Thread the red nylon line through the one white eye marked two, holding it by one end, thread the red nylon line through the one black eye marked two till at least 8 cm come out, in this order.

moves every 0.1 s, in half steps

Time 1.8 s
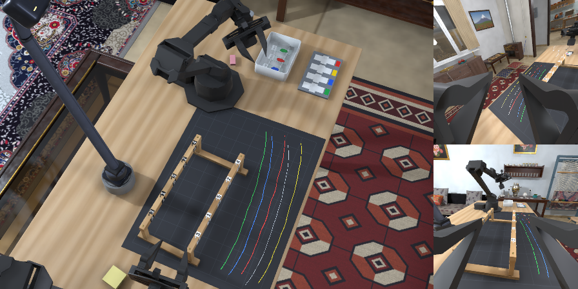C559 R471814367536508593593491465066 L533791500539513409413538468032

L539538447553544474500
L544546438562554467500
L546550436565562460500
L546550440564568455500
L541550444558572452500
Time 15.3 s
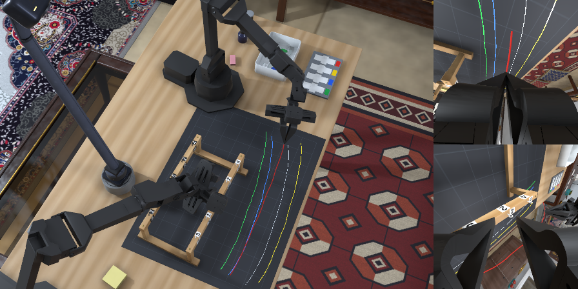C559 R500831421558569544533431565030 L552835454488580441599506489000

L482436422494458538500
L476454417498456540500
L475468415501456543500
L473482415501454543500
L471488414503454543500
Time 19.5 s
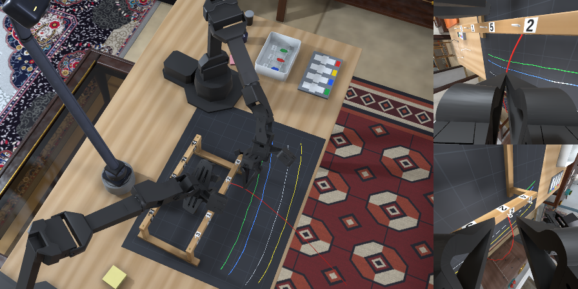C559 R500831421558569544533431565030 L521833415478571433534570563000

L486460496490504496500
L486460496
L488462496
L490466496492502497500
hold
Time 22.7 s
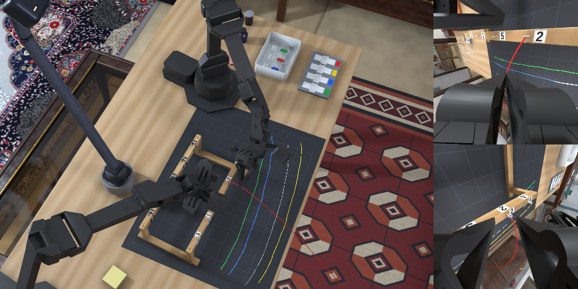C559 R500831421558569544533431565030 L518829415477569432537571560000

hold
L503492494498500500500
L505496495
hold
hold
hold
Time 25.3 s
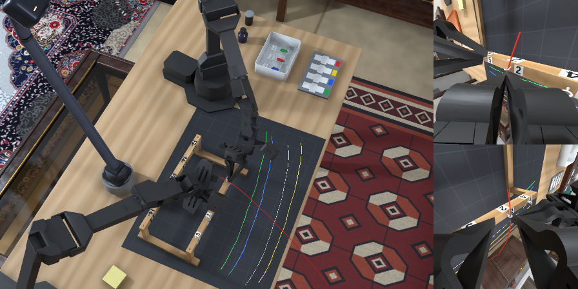C559 R500831421558569544533431565030 L510835421477569432537571560000

hold
hold
hold
hold
hold
R505478507503498494482
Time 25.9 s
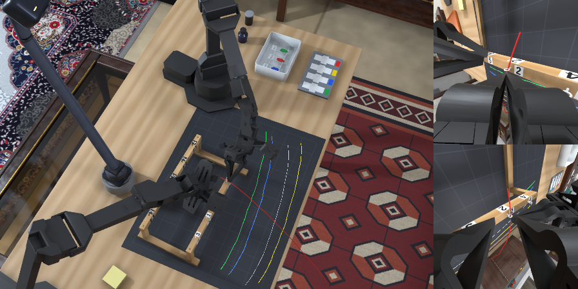C559 R500831421558569544533431565030 L510835421477569432537571560000

R508480511
R510484516503498492500
R511488522505500493500
R510490530505498491500
R509490536505498491500
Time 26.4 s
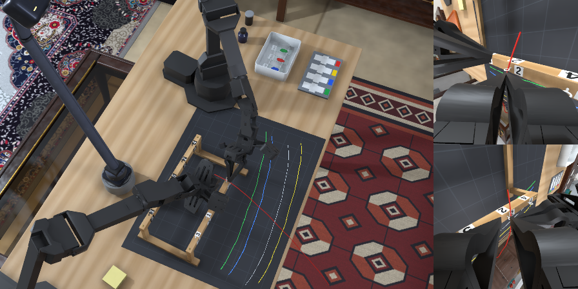C559 R501833423559568544532431564012 L510835421477569432537571560000

R510492538505498491500
R515494535505498491500
R518492529
R519490523
R518486517
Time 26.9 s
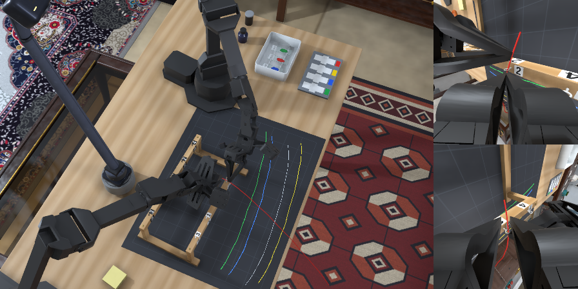C559 R503836428560566545530429564012 L510835421477569432537571560000

R514484514
hold
hold
hold
R507474509
R507474509505500495488
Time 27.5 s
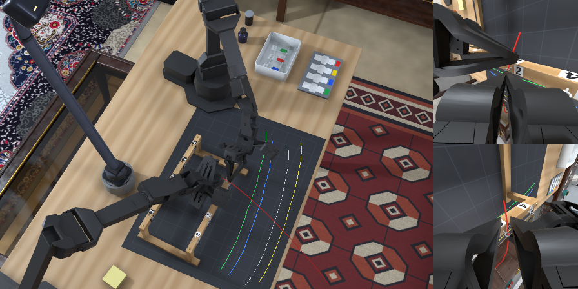C559 R504838429560566546530429564012 L510835421477569432537571560000

hold
hold
hold
hold
hold
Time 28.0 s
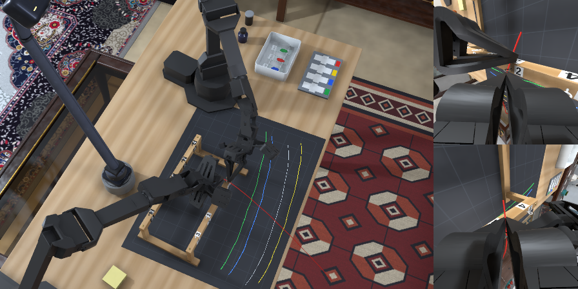C559 R504837429560566546529429564000 L510835421477569432537571560000

hold
hold
hold
hold
hold
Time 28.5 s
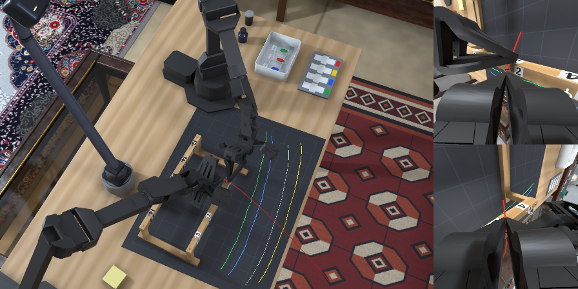C559 R504837429560566546529429564000 L510835421477569432537571560000

hold
hold
L501480496494500499518
hold
hold
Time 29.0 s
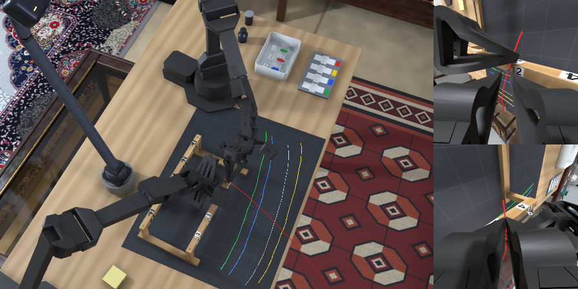C559 R504837429560566546529429564000 L510835421477569432537571560016

hold
L502480498
L504480503
L505478507496500497500
L506472513
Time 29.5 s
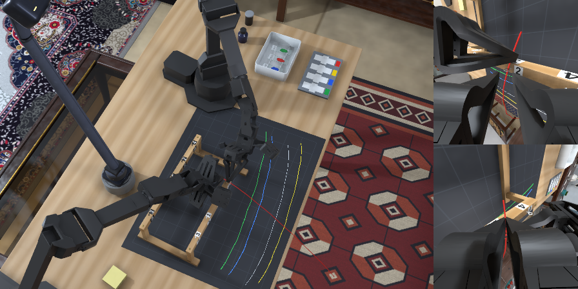C559 R504837429560566546529429564000 L510835422477569432537571560018

R505472505 L507464517
R496454510505498495500 L505460523
R486436514507494497500 L500458524496500497500
R468432521506490503500 L488462522503498496500
R451428529505486507500 L477466517507494497500
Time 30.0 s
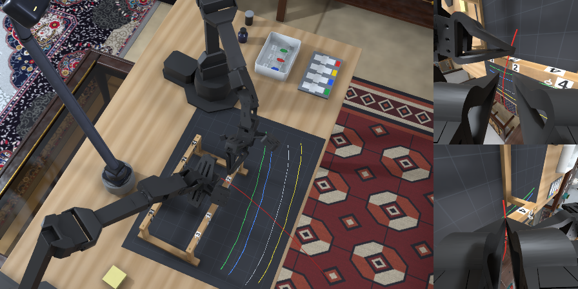C559 R501837430556568547530431565000 L510831426478571433536570562018

R436426535506482513500 L468476511509494495500
R425432539505480517500 L467480507507498495500
R424444535504484515500 L475482502505498495500
R431454530503490509500 L486480500
R446456524
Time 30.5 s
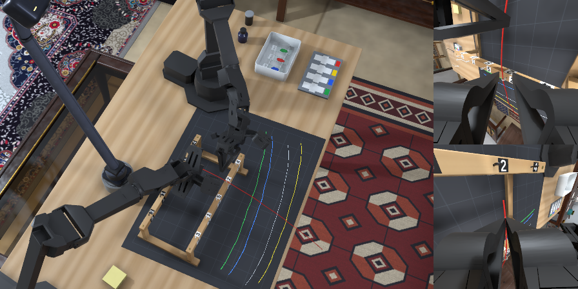C559 R487835436541576551532436569000 L505831429480577439534564569018

R463458517504498499500
R480456509
R491452505 L501474492492500497500
R495452503
L501474492
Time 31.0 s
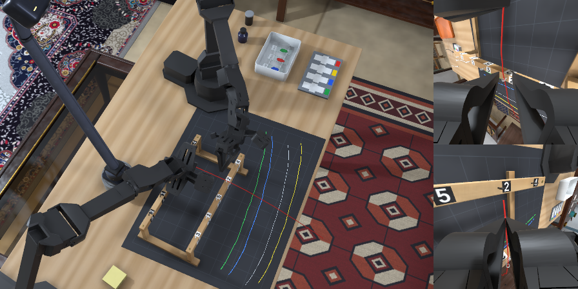C559 R483836438540577551533437570000 L504831429480577439535563569018

hold
hold
hold
hold
hold
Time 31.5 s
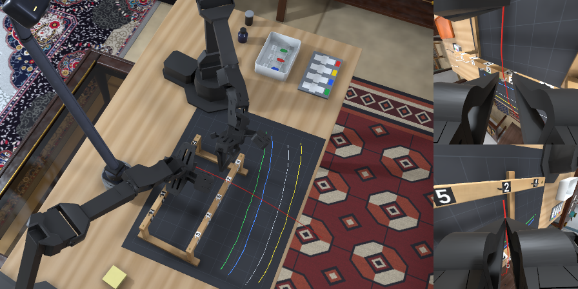C559 R483836438540577551533437570000 L504831429480577439535563569018

hold
hold
hold
hold
hold
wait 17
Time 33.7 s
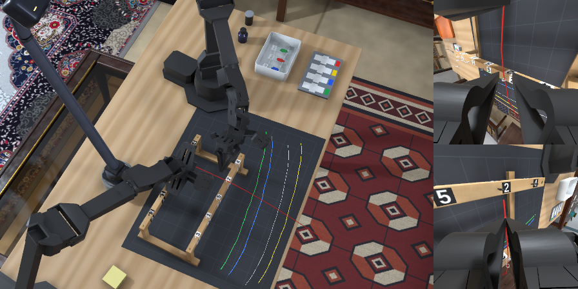C559 R483836438540577551533437570000 L504831429480577439535564569018

hold
hold
hold
hold
hold
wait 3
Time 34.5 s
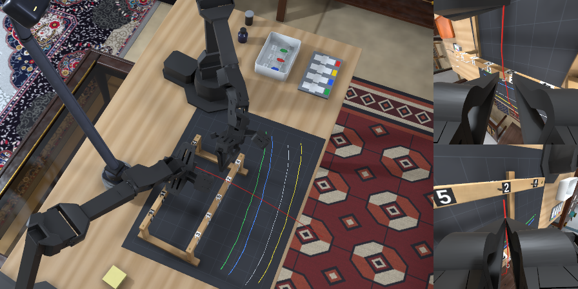C559 R483836438540577551533437570000 L504831429480577439535564569018

hold
hold
hold
hold
hold
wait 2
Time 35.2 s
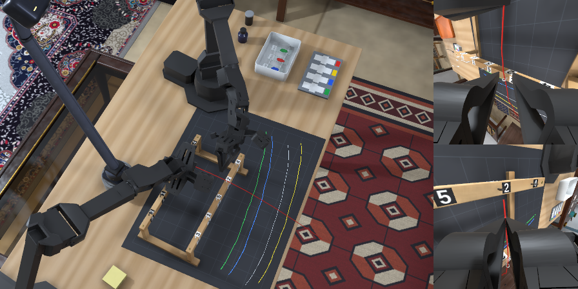C559 R483836438540577551533437570000 L504831429480577439535564569018

hold
hold
hold
hold
hold
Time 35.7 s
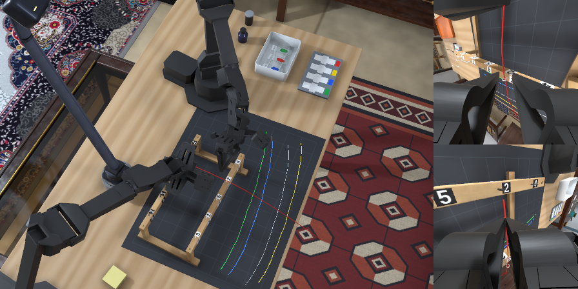C559 R483836438540577551533437570000 L504831429480577439535564569018

hold
hold
hold
hold
hold
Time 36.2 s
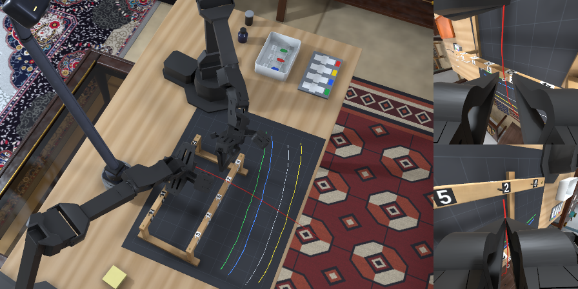C559 R483836438540577551533437570000 L504831429480577439535564569018

hold
hold
hold
hold
hold
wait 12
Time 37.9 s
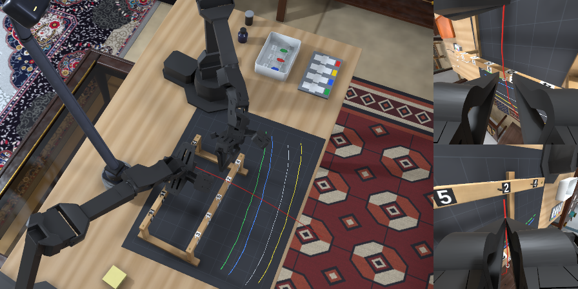C559 R483836438540577551533437570000 L504831429480577439535564569018

hold
hold
hold
hold
hold
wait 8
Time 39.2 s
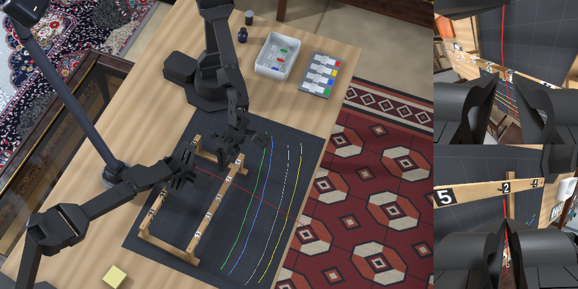C559 R483836438540577551533437570000 L504831429481577439535564569018

hold
hold
hold
hold
hold
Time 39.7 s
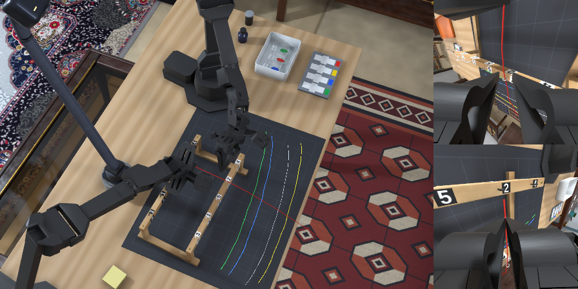C559 R483836438540576551533437570000 L504831429481577439535564569018

hold
hold
hold
hold
hold
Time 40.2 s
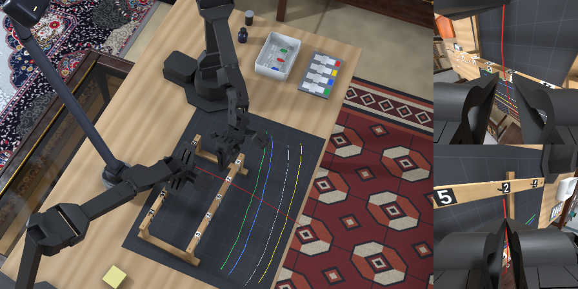C559 R483836438540576551533437570000 L504831428481577439535564569018

hold
hold
hold
hold
hold
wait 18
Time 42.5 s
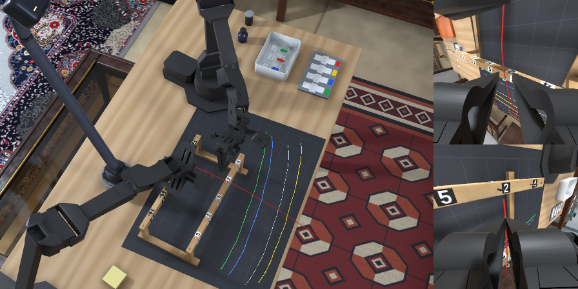C559 R483835438540576551533437570000 L504831428481577439535564569018

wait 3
R499458504
R497462506
R495482505503498496500
R493500507500498500500
R493502507
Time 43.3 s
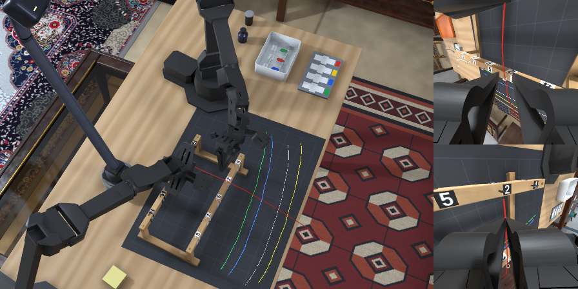C559 R482836438540577551533437570000 L504831428481577439535564569018

R495502505
hold
hold
hold
hold
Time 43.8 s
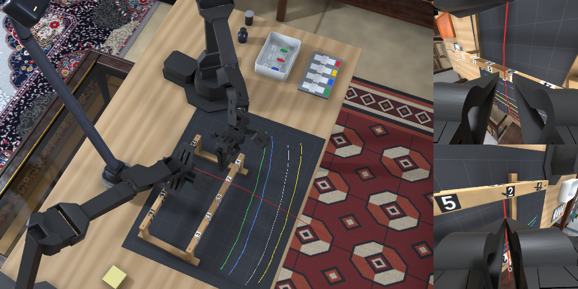C559 R482837438539577550533437571000 L504831428481577439535564569018

hold
hold
hold
hold
hold
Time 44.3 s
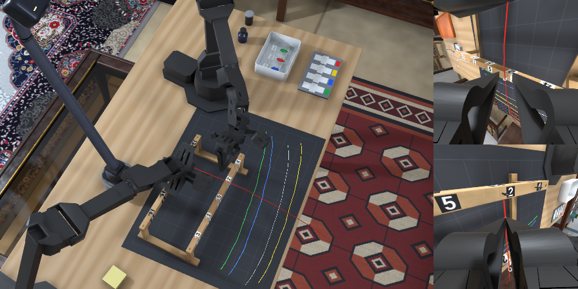C559 R482837438539577550533438571000 L504831428481577439535564569018

hold
R503460509507498493500
R504434513510498489500
R504428513
hold
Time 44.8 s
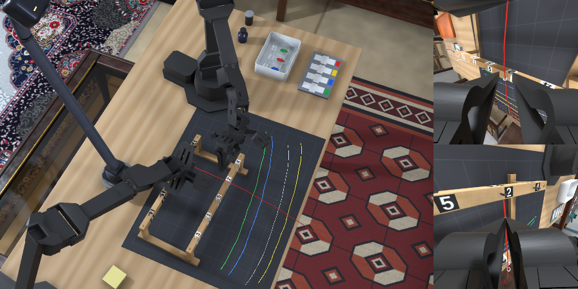C559 R482837439539577551532437571000 L504831428481577439535564569018

R504430511510500489500
hold
hold
hold
hold
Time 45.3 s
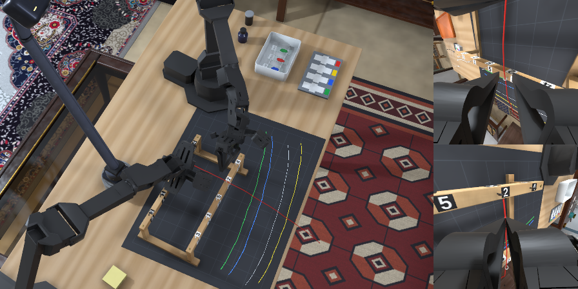C559 R482836439539577551532437570000 L504831428481577439535564569018

hold
hold
hold
hold
hold
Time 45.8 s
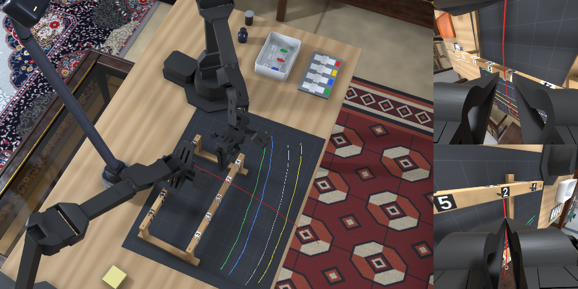C559 R482836439539576551532437570000 L504831428481577439535564569018

hold
R499450506507498493500
R495458503
R493460503505498495500
hold
hold
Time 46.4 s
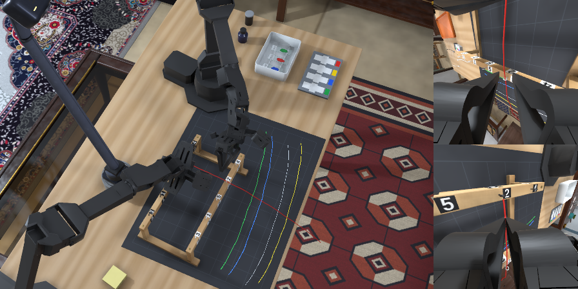C559 R481836439539577551532437571000 L504831428481576439535564568018

hold
hold
hold
hold
hold
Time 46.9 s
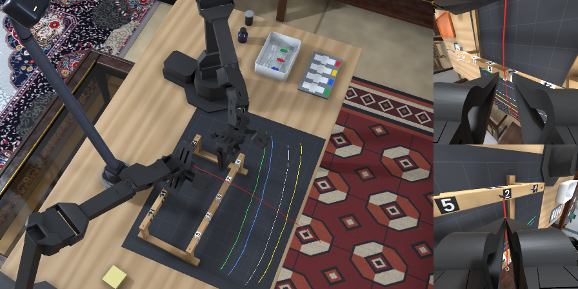C559 R481836439539577551532437571000 L504831428481576439535564568018

hold
R499474504505500497500 L501486492496500497500
R497488504502500498500 L500492490
R495476507505498497500 L496496487496500499500
R491460509505498495500 L495498483
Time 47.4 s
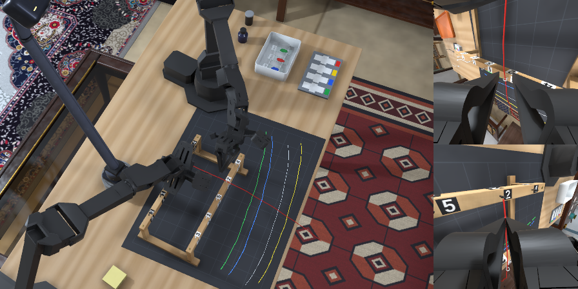C559 R481836439539577551532437571000 L504831428481577439535564569018

R486456512507498493500 L493502479
R482454513 L492504476
R484452514507498491500 L492504474
R488452510 L494502473
R493454507 L496500475
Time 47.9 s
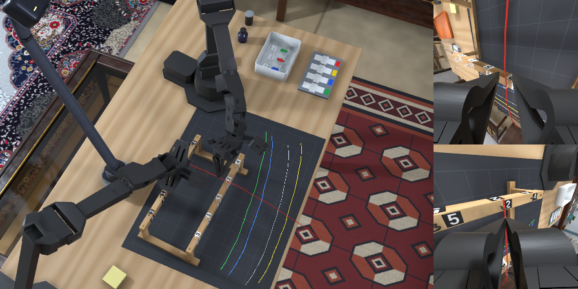C559 R478836441538577552531437571000 L503835425481577439535564569018

L497500477
hold
hold
hold
hold
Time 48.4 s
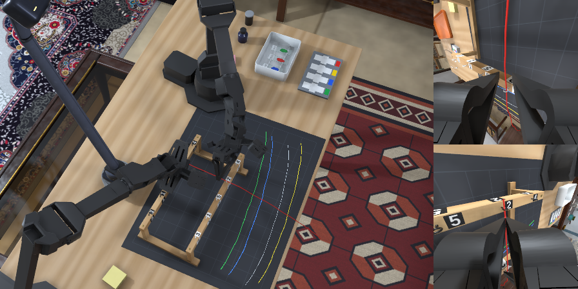C559 R478837441539577552531437571000 L502836424481577439535564569018

hold
hold
hold
hold
L500486490494502499482
hold
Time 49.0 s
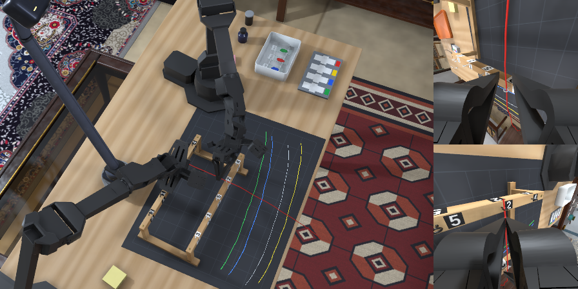C559 R478837441539577552531437571000 L502836424480577439535564569015

hold
hold
hold
hold
hold
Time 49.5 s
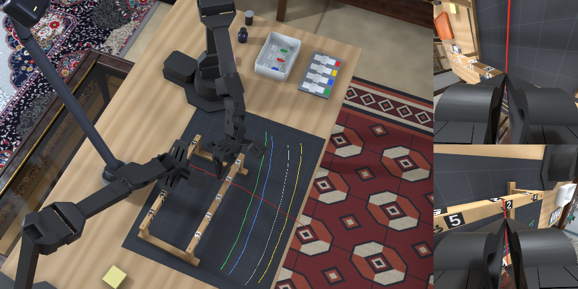C559 R478837441539577552531437571000 L502836424480576438535564568000

hold
hold
hold
hold
hold
R501454504505500493514 L502486490496500497500
